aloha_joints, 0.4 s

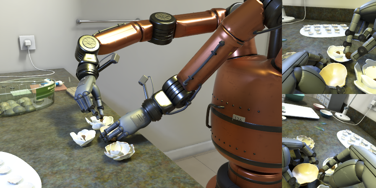R joints 10 88 45 28 -23 57 -34, 662 -6 67, -30 37 -88, 76 65 1, 1, tips 13 29 105, 13 48 106, 5 37 56, -9 35 50. L joints 12 71 18 93 7 -37 17, 637 23 18, 38 -66 -65, -85 -52 4, 39, tips 13 -15 105, 20 -70 106, 5 -62 105, -8 -34 53. Torso joints 229. Camera 864 659 328, -43 -86 -28, -89 45 0
[0.207, 1.235, 0.311, 1.619, 0.126, -0.645, 0.298, 0.48, 0.013, -0.015, 0.105, 0.020, -0.070, 0.106, 0.005, -0.062, 0.105, -0.008, -0.034, 0.053, 0.175, 1.543, 0.784, 0.482, -0.397, 0.995, -0.598, 0.01, 0.013, 0.029, 0.105, 0.013, 0.048, 0.106, 0.005, 0.037, 0.056, -0.009, 0.035, 0.050, 0.229]

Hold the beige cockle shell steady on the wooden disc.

[0.208, 1.235, 0.311, 1.619, 0.125, -0.644, 0.298, 0.51, 0.013, -0.014, 0.105, 0.020, -0.069, 0.106, 0.005, -0.066, 0.105, -0.008, -0.034, 0.054, 0.226, 1.496, 0.757, 0.718, -0.411, 0.833, -0.537, 0.00, 0.014, 0.035, 0.103, 0.014, 0.042, 0.104, 0.005, 0.037, 0.056, -0.009, 0.035, 0.050, 0.229]
